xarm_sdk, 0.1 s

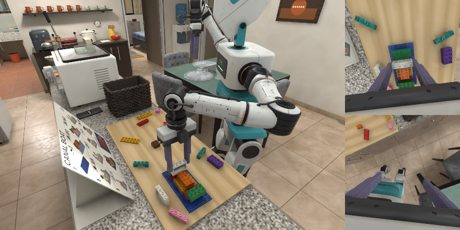R 275 -131 333, 0 0 -100, 0 -100 0, 128. L 399 492 91, -3 5 -100, -87 -50 0, 63. Base. Camera 416 982 601, 0 -85 -52, -100 2 -3
right.set_servo_cartesian([275.0, -131.0, 333.2, -179.9, 0.0, 0.0])
right.set_gripper_position(850)
left.set_servo_cartesian([399.4, 492.1, 90.6, -179.7, 3.4, -60.0])
left.set_gripper_position(417)
base.move(0.0, 0.0, 0.0)

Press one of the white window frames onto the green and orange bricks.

right.set_servo_cartesian([274.9, -130.9, 333.2, -179.9, 0.0, 0.0])
left.set_servo_cartesian([398.3, 493.7, 85.6, -179.9, 0.9, -60.0])
left.set_gripper_position(352)
base.move(0.1, 0.0, 0.0)
